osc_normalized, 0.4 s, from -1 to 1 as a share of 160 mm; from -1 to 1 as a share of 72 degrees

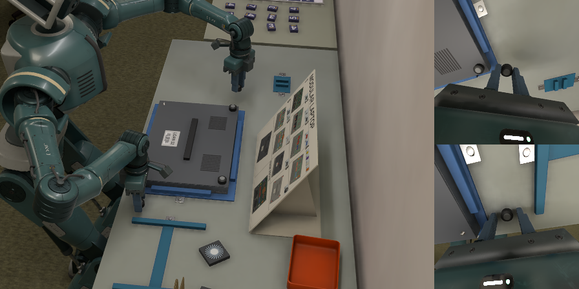R 299 -228 8, 1 0 -100, 6 -100 0, 42. L 518 273 76, -1 0 -100, 50 86 0, 24. Base. Camera 640 -1397 1220, -9 76 -64, 99 13 2

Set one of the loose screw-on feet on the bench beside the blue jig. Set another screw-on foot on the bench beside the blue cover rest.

[0.000, 0.000, 0.000, 0.000, 0.000, 0.000, 0.23, 0.191, 0.060, -0.328, -0.001, -0.001, -0.567, 0.62, 0.000, 0.000, 0.000]
